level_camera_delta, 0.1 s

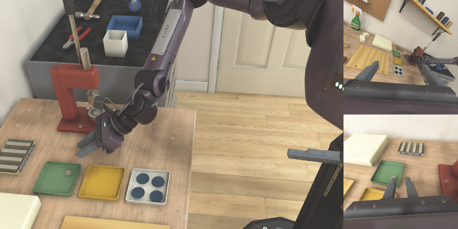R -250 702 625, -81 57 -14, -18 0 98, 24. L 177 436 299, -88 27 40, 26 -44 86, 110. Camera 766, 0 68 74, 100 0 0

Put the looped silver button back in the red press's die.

R484508476500496500500 L500500500500500500500
